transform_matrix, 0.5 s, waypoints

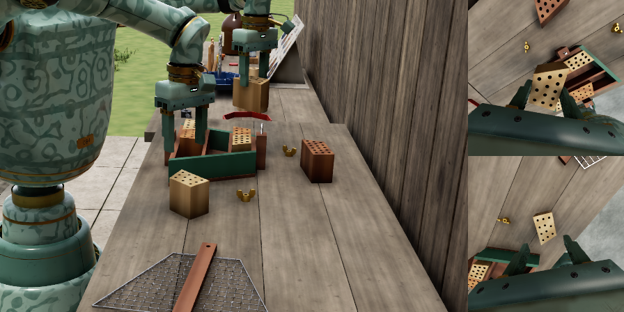R 476 -101 142, 0 0 -100, -33 -94 0, 68. L 461 256 197, 1 -1 -100, -33 -94 0, 54. Base. Camera 1045 -1102 518, -40 86 -33, 90 43 4
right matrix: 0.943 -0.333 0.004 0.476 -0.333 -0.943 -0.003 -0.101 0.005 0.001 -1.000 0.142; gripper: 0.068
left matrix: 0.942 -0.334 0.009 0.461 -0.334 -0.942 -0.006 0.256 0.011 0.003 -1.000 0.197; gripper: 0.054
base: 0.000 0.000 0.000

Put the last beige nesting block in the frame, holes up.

right matrix: 0.943 -0.333 0.005 0.476 -0.333 -0.943 -0.003 -0.101 0.005 0.001 -1.000 0.142
left matrix: 0.592 -0.806 0.001 0.410 -0.806 -0.592 -0.012 0.122 0.010 0.006 -1.000 0.197; gripper: 0.044
